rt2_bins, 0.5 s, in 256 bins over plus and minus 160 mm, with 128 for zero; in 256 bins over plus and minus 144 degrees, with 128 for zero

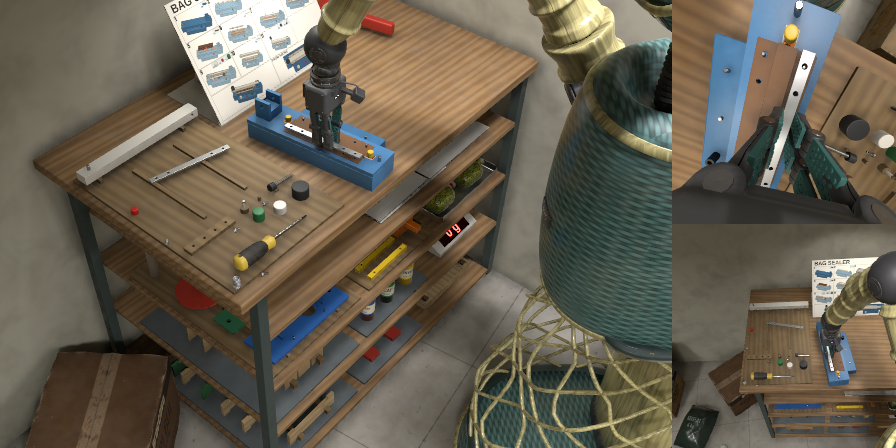R 598 -356 82, 0 1 -100, 57 82 0, 13. Base. Camera 601 1130 1276, -1 -71 -70, -100 1 0

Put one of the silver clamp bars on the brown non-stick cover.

0 128 128 127 128 128 128 200 128 128 128
